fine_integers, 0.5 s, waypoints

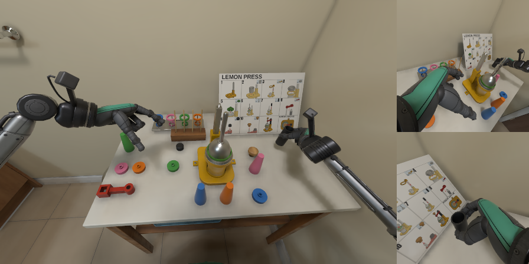R 557 -420 106, 73 21 -65, 27 -96 -1, 31, tips 15 23 124, 24 69 125, 6 69 125, -10 43 56, -22 41 51. L 457 101 241, -27 -69 -67, -94 35 2, 95, tips 15 8 124, 23 -102 125, 6 -102 125, -10 -41 66, -21 -39 60. Base. Camera 151 -7 522, 73 -7 -68, -8 -100 1
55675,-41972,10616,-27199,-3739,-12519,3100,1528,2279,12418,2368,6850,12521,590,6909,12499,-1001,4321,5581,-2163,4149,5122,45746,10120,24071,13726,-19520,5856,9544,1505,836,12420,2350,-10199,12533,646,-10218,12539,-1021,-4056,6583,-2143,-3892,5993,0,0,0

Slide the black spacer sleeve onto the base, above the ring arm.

55886,-29240,25870,-23859,-10397,-10755,1656,1720,4577,11813,2194,5696,12227,533,5770,12107,-1015,4353,5555,-2121,4147,5124,45732,10137,24071,13725,-19519,5860,9529,1513,830,12441,2355,-10164,12617,643,-10237,12537,-1025,-4064,6567,-2095,-3900,5908,0,7,2
